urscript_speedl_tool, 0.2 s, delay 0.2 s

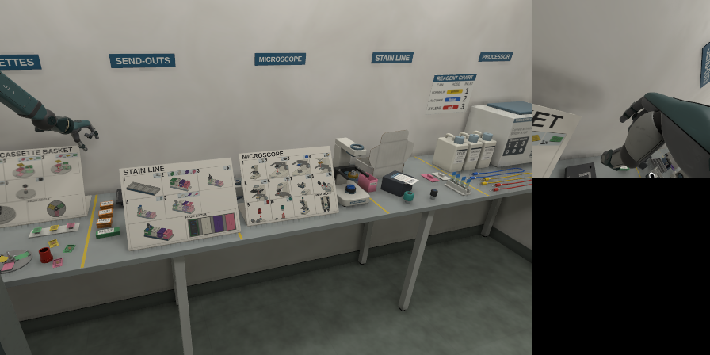R -716 508 1353, 16 92 36, 30 -39 87, 40, tips 15 9 124, 15 84 125, 6 44 74. Base. Camera 796, 1 43 90, 100 -3 0

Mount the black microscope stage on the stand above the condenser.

speedl(in_tool([-0.049, -0.038, 0.131, 0.02, -0.43, -0.48]), a=5)
rq_move(148)
set_thumb([0.000, 0.000, 0.000])
set_index([0.000, 0.000, 0.000])
set_middle([0.000, 0.000, 0.000])
set_base([0.000, 0.000, 0.00])
